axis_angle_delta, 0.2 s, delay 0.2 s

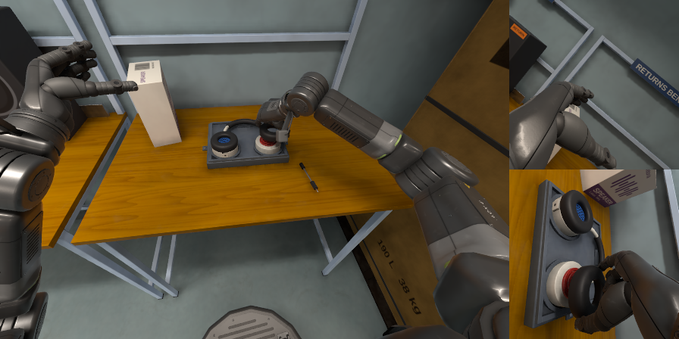R 609 -199 105, 34 -31 -89, 67 74 -1, 56, tips 15 -1 124, 15 96 125, 7 44 69, -10 41 61, -21 40 55. L 515 151 355, 66 -75 -1, -72 -63 -31, 96, tips 15 12 123, 21 -106 124, 4 -106 125, -13 -107 122, -28 -104 102. Base. Camera 107 -18 489, 66 -16 -74, -22 -98 2

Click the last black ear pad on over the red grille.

right position: 0.4 1.4 -1.2; rotation: 0.43 -0.04 0.90 1.1; gripper: 4.2; thumb: 0.0 0.6 0.1; index: 0.0 -0.6 0.1; middle: 0.0 0.0 0.1; ring: 0.0 0.0 0.0; little: 0.0 0.0 0.0
left position: 0.0 0.0 0.0
base: 0.0 0.0 0.0
